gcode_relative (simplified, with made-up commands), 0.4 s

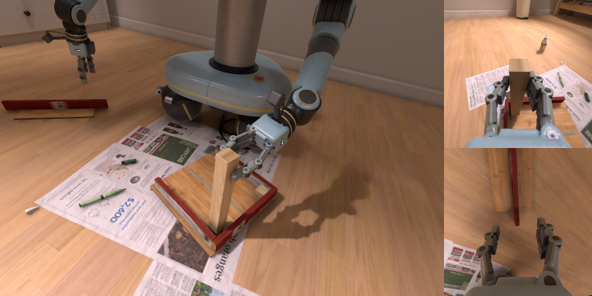R 262 -522 159, -5 -19 -98, -78 -61 16, 70. L 514 206 235, 85 -39 -34, -41 -91 1, 32. Camera 792 289 526, -72 -26 -64, -42 90 11

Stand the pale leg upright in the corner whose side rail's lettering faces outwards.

T2 G91 G1 X7.2 Y2.7 Z-4.9 A0.0 B0.5 C0.7 S0.1
